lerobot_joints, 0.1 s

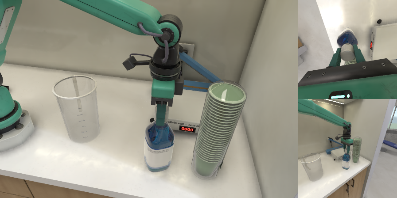R joints 1 31 78 71 -6, 530 -11 194, 0 0 -100, -8 100 0, 37. Camera 566 -431 553, -13 79 -59, 98 18 3
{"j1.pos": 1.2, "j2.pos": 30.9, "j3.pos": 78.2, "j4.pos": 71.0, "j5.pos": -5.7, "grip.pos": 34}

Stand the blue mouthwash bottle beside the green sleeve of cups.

{"j1.pos": 1.2, "j2.pos": 30.9, "j3.pos": 78.2, "j4.pos": 70.9, "j5.pos": -5.7, "grip.pos": 59}
